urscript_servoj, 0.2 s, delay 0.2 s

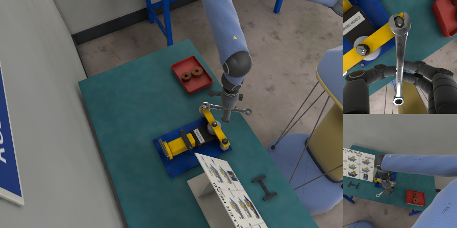R joints 111 36 -121 131 -72 5 -55, 541 -195 111, -8 -11 -99, -56 -82 13, 12, tips 0 -18 158, 15 16 160, -15 17 160. Torso joints 751. Base. Camera 909 352 1182, -11 -50 -86, -93 35 -8
servoj([1.9345, 0.6245, -2.1165, 2.2880, -1.2499, 0.0897, -0.9650])
rq_move(235)
set_thumb([0.000, -0.018, 0.158])
set_index([0.015, 0.016, 0.160])
set_middle([-0.015, 0.017, 0.160])
set_torso([0.751])
set_base([0.000, 0.000, 0.0000])

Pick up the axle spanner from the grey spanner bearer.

servoj([1.9280, 0.6295, -2.1020, 2.2596, -1.2158, 0.0950, -0.7785])
rq_move(255)
set_thumb([0.000, -0.010, 0.154])
set_index([0.015, 0.008, 0.156])
set_middle([-0.015, 0.007, 0.155])
set_base([0.000, 0.000, 0.0004])
